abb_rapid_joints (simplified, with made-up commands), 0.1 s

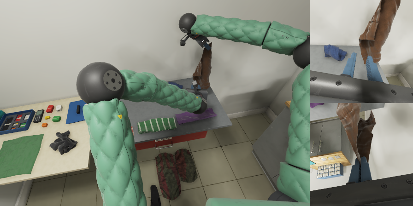R joints 132 30 -125 79 -87 112 -56, 869 -343 1148, -2 -65 -76, 100 -4 1, 2. L joints 136 0 -130 114 29 -53 -47, 751 -231 980, 86 -40 -31, -42 -91 0, 25. Torso joints 461. Base. Camera 145 148 1645, 64 -13 -75, -28 -96 -7
T_ROB_R: MoveAbsJ [131.8,29.8,-125.0,79.5,-86.5,111.6,-55.8], v10, fine, tool0;
T_ROB_R: g_MoveTo 1.9;
T_ROB_L: MoveAbsJ [135.8,0.4,-129.7,114.4,28.5,-52.6,-47.2], v10, fine, tool0;
T_ROB_L: g_MoveTo 25.1;
Set_torso [461.1];
Set_base [0.0,0.0,0.0];

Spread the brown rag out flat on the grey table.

T_ROB_R: MoveAbsJ [131.8,29.7,-125.0,79.5,-86.5,111.6,-55.7], v10, fine, tool0;
T_ROB_R: g_MoveTo 0.0;
T_ROB_L: MoveAbsJ [135.8,0.5,-129.7,114.5,28.5,-52.6,-47.2], v10, fine, tool0;
